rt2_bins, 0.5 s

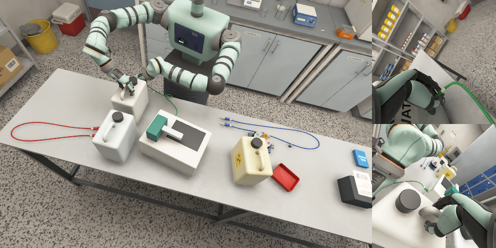R 580 -68 182, 1 0 -100, 0 100 0, 27, tips 13 27 102, 20 59 104, 6 75 105. L 449 -98 55, 15 4 -99, -24 97 0, 9, tips 16 -26 105, 20 -49 105, 6 -48 105. Base. Camera 989 392 853, -50 -17 -85, -48 87 11

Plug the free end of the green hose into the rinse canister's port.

0 128 126 129 128 128 131 250 128 136 126 127 120 127 128 120 127 128 128 129 128 128 128 255 127 128 127 128 128 128 128 128 128 128 128 128
